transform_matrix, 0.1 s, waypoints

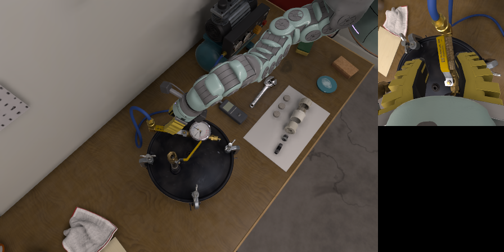R 753 231 430, 54 1 -84, -28 -94 -19, 39. Camera 736 533 1112, -4 -38 -92, -99 11 0
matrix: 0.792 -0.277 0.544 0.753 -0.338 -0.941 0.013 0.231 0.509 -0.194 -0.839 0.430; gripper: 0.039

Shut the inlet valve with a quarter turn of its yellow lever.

matrix: 0.791 -0.277 0.545 0.763 -0.341 -0.940 0.018 0.234 0.508 -0.200 -0.838 0.408; gripper: 0.037
